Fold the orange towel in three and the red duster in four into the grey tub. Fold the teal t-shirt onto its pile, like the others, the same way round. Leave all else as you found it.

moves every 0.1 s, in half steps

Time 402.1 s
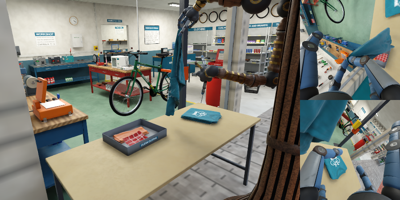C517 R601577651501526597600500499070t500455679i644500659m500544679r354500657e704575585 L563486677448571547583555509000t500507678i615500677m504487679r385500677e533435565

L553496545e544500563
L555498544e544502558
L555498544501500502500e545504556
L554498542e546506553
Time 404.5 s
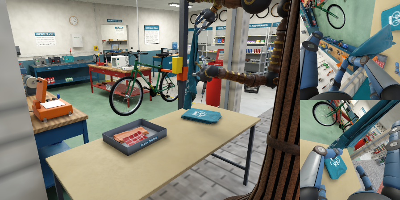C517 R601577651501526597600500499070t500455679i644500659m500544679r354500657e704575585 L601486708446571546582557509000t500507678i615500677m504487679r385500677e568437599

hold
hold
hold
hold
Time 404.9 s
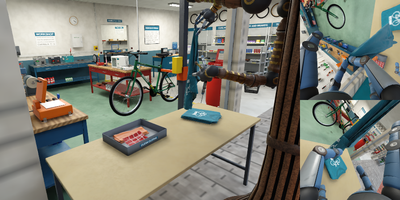C517 R601577651501526597600500499070t500455679i644500659m500544679r354500657e704575585 L601486708446571546582557509000t500507678i615500677m504487679r385500677e568437599

hold
hold
hold
hold
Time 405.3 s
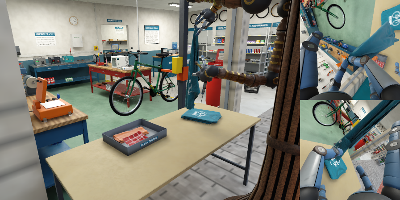C517 R601577651501526597600500499070t500455679i644500659m500544679r354500657e704575585 L601486708446571546582557509000t500507678i615500677m504487679r385500677e568437599

L499496494
L496496493
hold
hold
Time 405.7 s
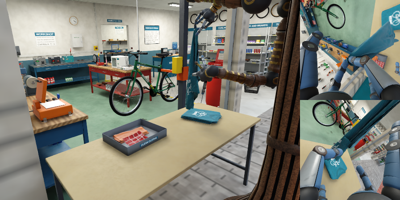C517 R601577651501526597600500499070t500455679i644500659m500544679r354500657e704575585 L601485708446570546582557509000t500507678i615500677m504487679r385500677e568437599

L502498495
hold
hold
hold
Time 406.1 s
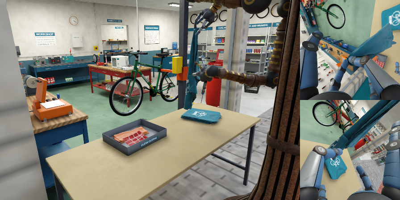C517 R601577651501526597600500499070t500455679i644500659m500544679r354500657e704575585 L601485708446571546582557509000t500507678i615500677m504487679r385500677e567437599

hold
hold
hold
hold
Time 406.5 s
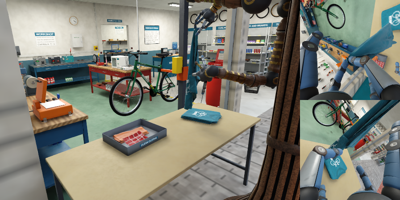C517 R601577651501526597600500499070t500455679i644500659m500544679r354500657e704575585 L601485708446571546582557509000t500507678i615500677m504487679r385500677e567437599

hold
hold
hold
hold
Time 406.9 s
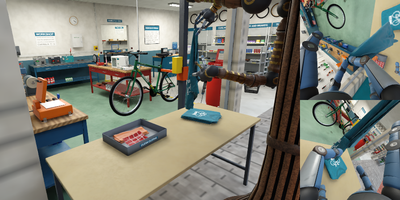C517 R601577651501526597600500499070t500455679i644500659m500544679r354500657e704575585 L601485708446571546582557509000t500507678i615500677m504487679r385500677e567437599

hold
hold
hold
hold
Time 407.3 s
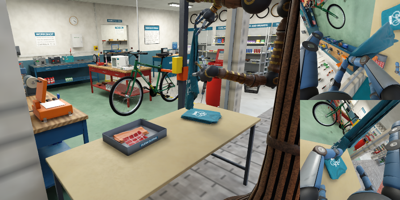C517 R601577651501526597600500499070t500455679i644500659m500544679r354500657e704575585 L601485708446571546582557509000t500507678i615500677m504487679r385500677e567437599

hold
hold
hold
hold
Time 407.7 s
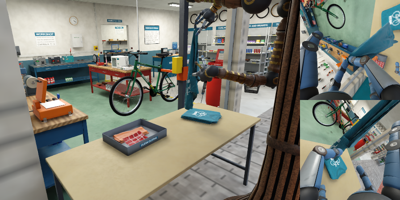C517 R601577651501526597600500499070t500455679i644500659m500544679r354500657e704575585 L601485708446571546582557509000t500507678i615500677m504487679r385500677e567437599

hold
hold
hold
hold
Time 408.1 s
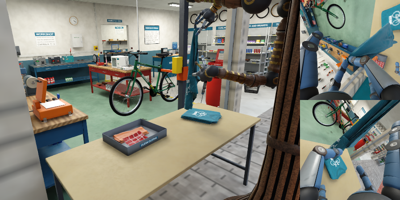C517 R601577651501526597600500499070t500455679i644500659m500544679r354500657e704575585 L601485708446571546582557509000t500507678i615500677m504487679r385500677e567437599

hold
hold
hold
hold
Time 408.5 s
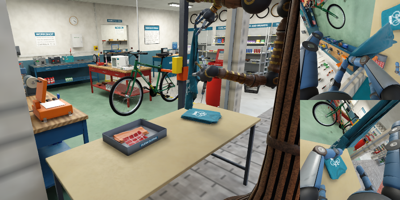C517 R601577651501526597600500499070t500455679i644500659m500544679r354500657e704575585 L601485708446571546582557509000t500507678i615500677m504487679r385500677e567437599

hold
hold
hold
hold
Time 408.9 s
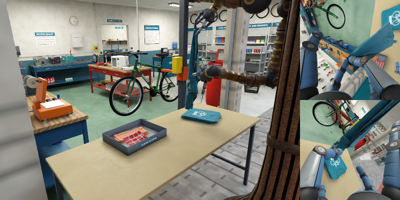C517 R601577651501526597600500499070t500455679i644500659m500544679r354500657e704575585 L601485708446571546582557509000t500507678i615500677m504487679r385500677e567437599

hold
hold
hold
hold
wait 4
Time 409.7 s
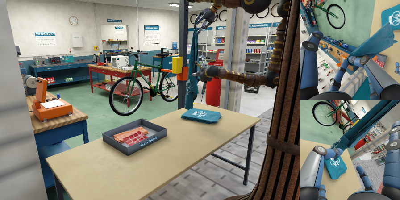C517 R601577651501526597600500499070t500455679i644500659m500544679r354500657e704575585 L601485708446571546582557509000t500507678i615500677m504487679r385500677e567437599

hold
hold
hold
hold
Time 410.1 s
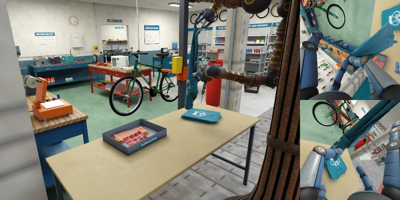C517 R601577651501526597600500499070t500455679i644500659m500544679r354500657e704575585 L601485708446571546582557509000t500507678i615500677m504487679r385500677e567437599

hold
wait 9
R496502506502502495500t500502500i502500498m500498500
R491506518503504487500t500507500m500492500
R487508529504506485500t500512500m500488500
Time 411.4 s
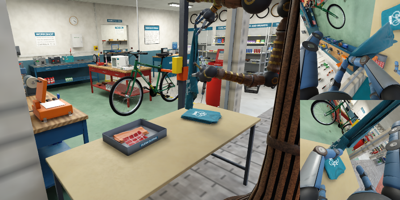C517 R600577654503525597600496498065t500458679i644500660m500542679r354500657e701575587 L601485707446570546582557509000t500507678i615500677m504487679r385500677e567437599

R485510534504506480500t500512500m500488500
R487512537505506478500t500503499i502500498m500495498r500500501e460492524
R490510538506506479500t500512495i499500500m500481492r505500504
R493508535506506479500t500501500i503500497m500499500r501500500 L502496495500500500500
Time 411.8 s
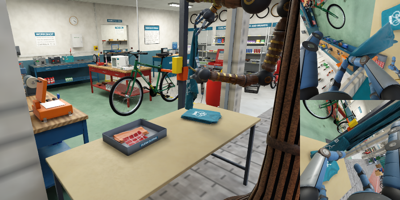C517 R598580662512520597598480492041t500469677i642500661m500529677r354500658e694573592 L600486708446571546582556509000t500507678i615500677m504487679r385500677e567437599

R498508537506506479500t500510496i501500499m500486494r502500502
R498508537505504482500t500516491i499500500m500477487r501500500
R500506536502504486500t500497501i505500495m500503502r494500495 L503498496
R503504534501502493500t500501500i504500497m500498500r498500498
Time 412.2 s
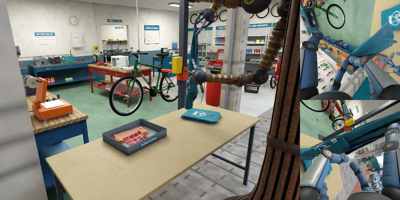C517 R597582671519514597593467487010t500482671i637500665m500511669r359500662e689572596 L601485708446571546582556509000t500507678i615500677m504487679r385500677e568437599

R507504532t500488507i504500497m500519510r495500496
R508502525500500500500i505500496
R507500514i505500496r496500496
R504498505t500499501r498500498
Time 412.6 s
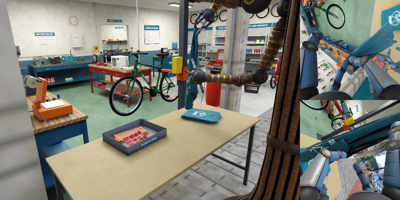C517 R599583677519514597593466487038t500471678i643500660m500529678r355500659e689572597 L601486708446571546582556509000t500507678i615500677m504487679r385500677e568437599

Rt500499500r498500498
Rr497500497
hold
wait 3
R500498496
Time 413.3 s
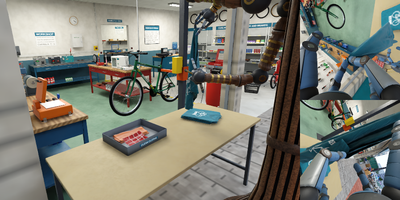C517 R599583678519514597593466487041t500470678i646500657m500530679r357500660e689572597 L601485708446571546582556509000t500507678i615500677m504487679r385500677e568437599

R497498495
R497498495
hold
hold
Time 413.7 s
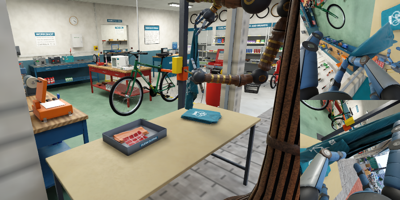C517 R598583677519514597593466487041t500470678i646500657m500530679r357500660e689572597 L601485708446571546582556509000t500507678i615500677m504487679r385500677e568437599

R503498505
R504500513
R507502523
R508502530
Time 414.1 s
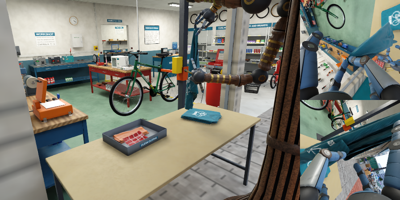C517 R599583682519514597593466487041t500470678i646500657m500530679r357500660e689572597 L601485708446571546582556509000t500507678i615500677m504487679r385500677e568437599

R508502530
R507502523500498500500
R506502517
R503500512
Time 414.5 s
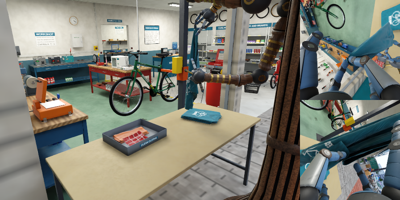C517 R600584687518514597593466487041t500470678i646500657m500530679r357500660e690572598 L601486708446571546582556509000t500507678i615500677m504487679r385500677e568437599

R503500505
hold
R500498496
hold
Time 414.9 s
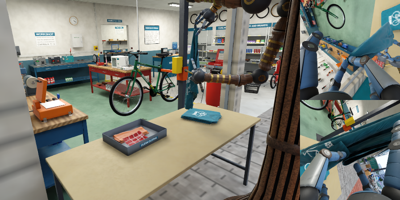C517 R600584688518514597593466487041t500470678i646500657m500530679r357500660e690572598 L601485708446571546582556509000t500507678i615500677m504487679r385500677e568437599

hold
hold
hold
hold
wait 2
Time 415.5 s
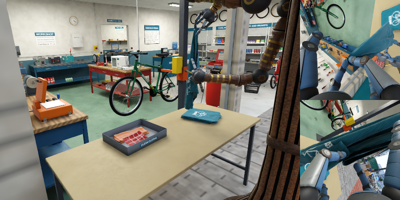C517 R600584688518514597593466487041t500470678i646500657m500530679r357500660e690572598 L601485708446571546582556509000t500507678i615500677m504487679r385500677e568437599

hold
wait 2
R503498501t500501500m500499500r497500497
R502498504t500504500m500495500
R503500505
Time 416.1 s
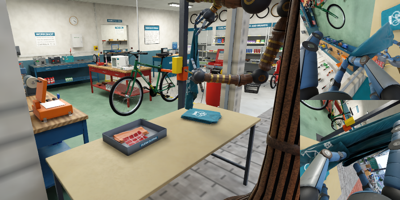C517 R601584689518514597593466487036t500472678i646500657m500528679r357500660e690572598 L601485708446571546582556509000t500507678i615500677m504487679r385500677e568437599

R503500505t500504500m500495500r497500497
Rt500504500m500495500
Rt500504500m500495500
R501498497t500504500m500495500
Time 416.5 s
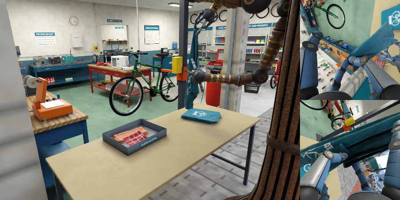C517 R601584690518514597593466487025t500477678i646500657m500522679r358500661e690572598 L601485708446571546582556509000t500507678i615500677m504487679r385500677e568437599

Rt500504500m500495500
Rt500504501m500495500
Rt500504501m500494500
Rt500505500m500494500
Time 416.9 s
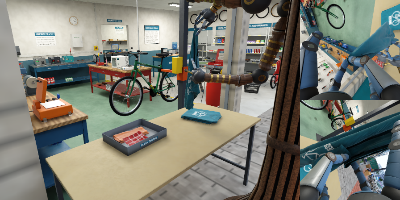C517 R601585690518514597593466487015t500482679i646500657m500516679r358500661e690572598 L601485708446571546582556509000t500507678i615500677m504487679r385500677e568437599

Rt500506500m500494500
Rt500506499m500494499
Rt500506499m500494499
Rt500506500m500494500
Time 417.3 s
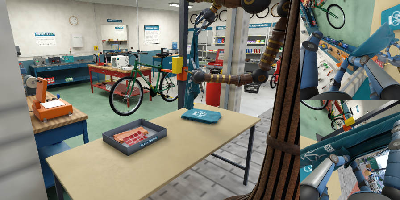C517 R601585690518514597593466487002t500489679i646500657m500510679r358500661e690572598 L601485708446571546582556509000t500507678i615500677m504487679r385500677e568437599

Rm500494501
Rt500506499m500492500
Rt500509500m500491499
Rt500511496i499500501m500487493
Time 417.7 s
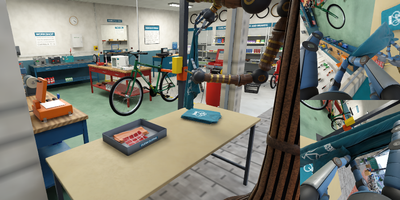C517 R601585690518514597593466487000t500491683i646500657m500511684r358500661e690572598 L601485708446571546582556509000t500507678i615500677m504487679r385500677e568437599

Rt500522486i495500504m500466481r499500499
Rt500531476i493500506m500449464r503500503
Rt500534473i492500506m500445458r507500505
Ri492500506r508500506
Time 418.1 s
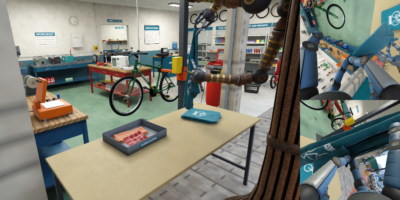C517 R601585690518514597593466487000t500490682i638500664m500508683r364500666e690572598 L601485708446571546582556509001t500507678i615500677m504487679r385500677e568437599

Ri492500506r508500506
Ri492500505r508500505
Ri492500505
Ri492500505r503500502
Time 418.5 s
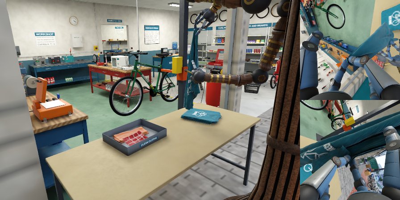C517 R601585690518514597593466487000t500489682i629500670m500508683r373500672e690572598 L601485708446571546582556509001t500507678i615500677m504487679r385500677e568437599

Ri492500505r506500503
Ri491500505
Ri492500504r504500502
Rr504500502
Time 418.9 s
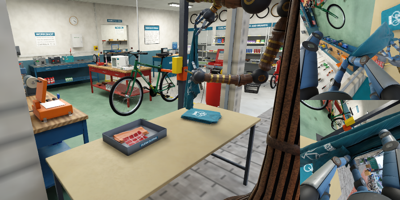C517 R601585690518514597593466487000t500489682i619500676m500508683r378500674e690572598 L601485708446571546582556509001t500507678i615500677m504487679r385500677e568437599

Ri496500502r504500502
Ri497500501
Rr503500501
Rr503500501e495498516
hold
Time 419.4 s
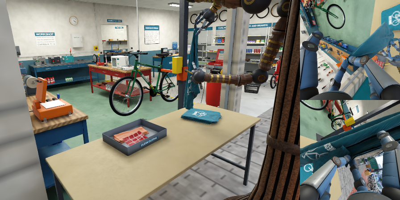C517 R601585690518514597593466487000t500489682i615500677m500508683r383500677e690572599 L601485708446571546582556509001t500507678i615500677m504487679r385500677e568437599

Rr502500501e496496524
hold
Re496494529
Re496494533
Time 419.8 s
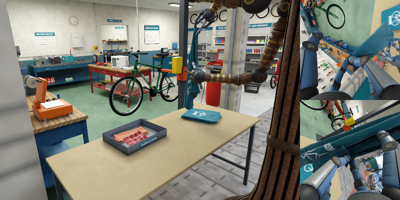C517 R601584690518514597593466487000t500489682i615500677m500508683r385500677e691572603 L601485708446571546582556509000t500507678i615500677m504487679r385500677e568437599

Re496494533
Re495494531
Re494492534
Re495490536
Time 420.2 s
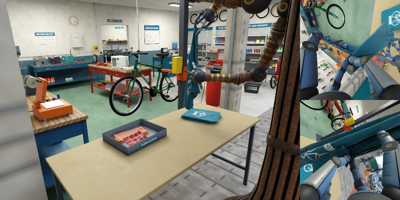C517 R601585690518514597593466487000t500489682i615500677m500508683r385500677e692571608 L601485708446571546582556509001t500507678i615500677m504487679r385500677e568437599

Re495490540
Re494488543
Re493486546
Re492484548
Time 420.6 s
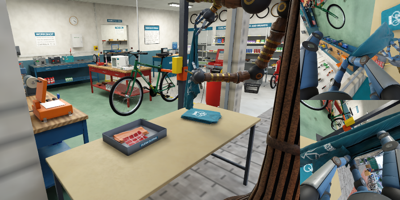C517 R601585690518514597593466488000t500489682i615500677m500508683r385500677e692569616 L601485708446571546582556509001t500507678i615500677m504487679r385500677e568437599

Re492482551
Re490480552
Re488478553
Re485476552
